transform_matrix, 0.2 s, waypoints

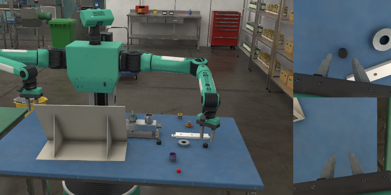R 422 -271 971, 0 1 -100, 0 -100 -1, 33. L 512 673 893, 0 0 -100, -58 -81 0, 48. Base. Camera 1963 462 1634, -94 -7 -34, -8 100 2
right matrix: 1.000 0.000 0.002 0.422 0.000 -1.000 0.006 -0.271 0.002 -0.006 -1.000 0.971; gripper: 0.033
left matrix: 0.813 -0.582 0.005 0.512 -0.582 -0.813 -0.004 0.673 0.006 0.001 -1.000 0.893; gripper: 0.048
base: 0.000 0.000 0.000

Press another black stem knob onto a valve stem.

left matrix: 0.813 -0.582 0.005 0.513 -0.582 -0.813 -0.003 0.670 0.006 -0.001 -1.000 0.867
